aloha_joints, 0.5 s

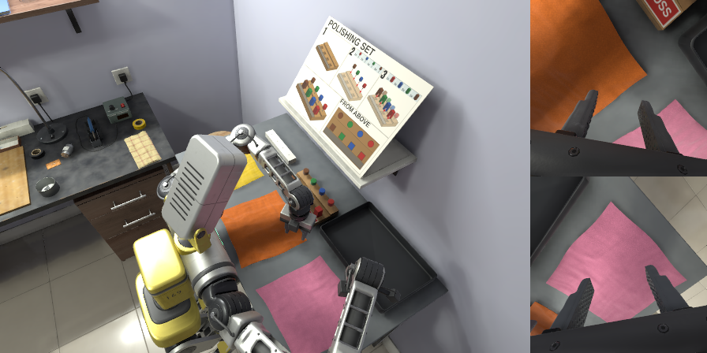R joints 138 72 -116 110 -67 105 -109, 357 -342 938, -2 3 -100, -55 -83 -1, 66. L joints 110 7 -99 94 -69 82 -62, 373 -48 853, -2 -2 -100, 56 -83 1, 52. Torso joints 238. Base. Camera 11 -500 1881, 30 55 -78, 88 -48 -1
[1.923, 0.126, -1.724, 1.644, -1.202, 1.425, -1.077, 0.47, 2.416, 1.255, -2.023, 1.911, -1.176, 1.827, -1.900, 0.60, 0.238, 0.000, 0.000, 0.000]

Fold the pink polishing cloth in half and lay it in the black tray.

[1.972, 0.020, -1.750, 1.658, -1.151, 1.339, -0.623, 0.50, 2.412, 1.450, -2.058, 1.994, -1.289, 1.847, -1.634, 0.54, 0.238, 0.000, 0.000, 0.000]
